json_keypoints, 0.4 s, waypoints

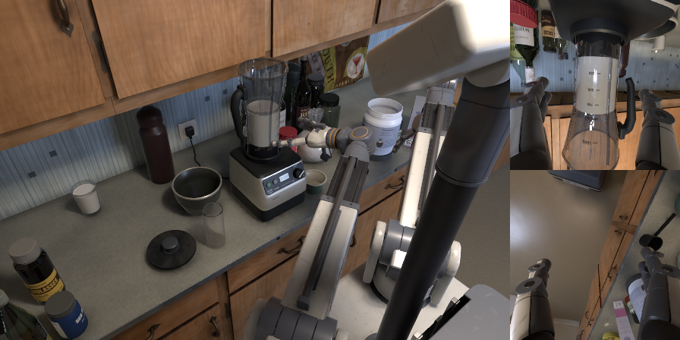R 290 -554 234, 0 0 -100, 95 31 0, 126, tips 0 -75 146, 12 74 147, -12 74 147. L 553 -232 308, 93 25 -26, -26 96 0, 126, tips 0 75 145, 12 -74 147, -12 -74 147. Camera -188 416 944, 64 -45 -62, -58 -81 -2
{"right": {"points": [290.5, -554.3, 354.4, 220.9, -576.4, 234.4, 360.0, -531.8, 234.4], "thumb": [0.0, -74.9, 145.6], "index": [11.5, 73.7, 146.7], "middle": [-11.5, 73.7, 146.7]}, "left": {"points": [441.1, -262.7, 339.7, 533.5, -161.8, 307.9, 572.1, -302.7, 308.5], "thumb": [0.0, 75.1, 145.5], "index": [11.5, -74.1, 146.5], "middle": [-11.5, -74.1, 146.5]}}

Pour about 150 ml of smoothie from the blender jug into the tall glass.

{"right": {"points": [290.2, -553.9, 354.1, 220.6, -575.9, 234.1, 359.8, -531.3, 234.1]}, "left": {"points": [445.5, -260.9, 339.5, 538.3, -161.6, 307.7, 576.0, -299.1, 308.3], "thumb": [0.0, 67.1, 148.5], "index": [11.5, -68.1, 148.5], "middle": [-11.5, -68.1, 148.5]}}
